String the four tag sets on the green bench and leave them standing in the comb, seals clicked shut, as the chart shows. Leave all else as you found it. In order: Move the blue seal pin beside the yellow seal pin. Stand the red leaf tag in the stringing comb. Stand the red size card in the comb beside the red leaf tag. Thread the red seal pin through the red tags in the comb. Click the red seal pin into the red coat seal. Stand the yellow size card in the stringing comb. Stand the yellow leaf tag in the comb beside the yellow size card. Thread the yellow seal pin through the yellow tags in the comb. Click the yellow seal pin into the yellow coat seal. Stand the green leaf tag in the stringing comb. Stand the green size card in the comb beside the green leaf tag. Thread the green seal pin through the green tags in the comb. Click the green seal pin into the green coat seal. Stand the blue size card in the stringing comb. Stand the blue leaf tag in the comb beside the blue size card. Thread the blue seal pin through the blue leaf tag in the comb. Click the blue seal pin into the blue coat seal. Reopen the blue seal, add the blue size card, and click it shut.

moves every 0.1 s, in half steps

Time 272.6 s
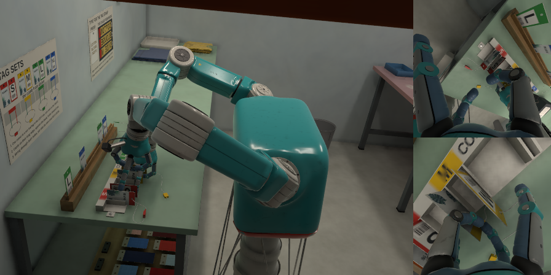C528 R457690530482598504598518496000t500495610i575500622m500506610r424500622e483603588 L456652482480596518402479505024t500518611i597500608m500481612r405500610e496581410

R500494500
hold
R503494501
hold
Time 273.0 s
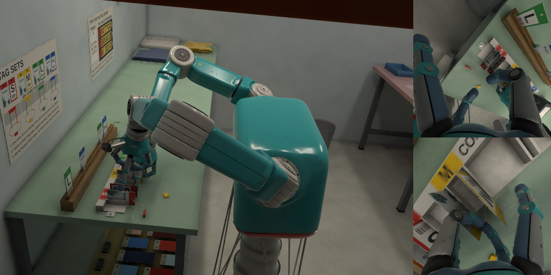C528 R457690530482598504598518496000t500495610i575500622m500506610r424500622e483603589 L456652482480596518402479505024t500518611i597500608m500481612r405500610e496581410

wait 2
R502498499
R501500497
R502500495
R502498495
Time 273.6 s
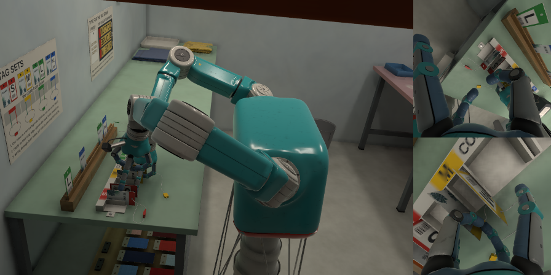C528 R457690529482598504598518496000t500495610i575500622m500506610r424500622e483603588 L456652482480596518402479505024t500518611i597500608m500481612r405500610e496581410

R502496495
hold
hold
hold
hold
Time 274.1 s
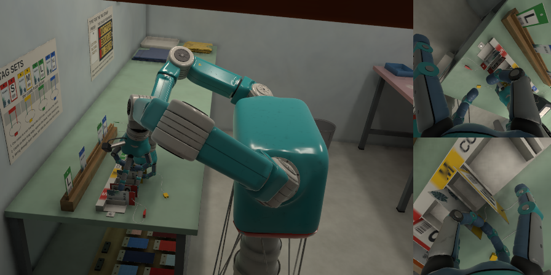C528 R457690529483598504598518496000t500495610i575500622m500506610r424500622e483603588 L456652482480596518402479505024t500518611i597500608m500481612r405500610e496581410

R500490500498500490500m500489491 L509506507496522502500
R501484502495500478500t500508493m500490493 L520516516495546504500
R500480500494500470500t500507494m500491494 L526526526493564505500
R500478500493502464500m500492494 L530532531490578507500
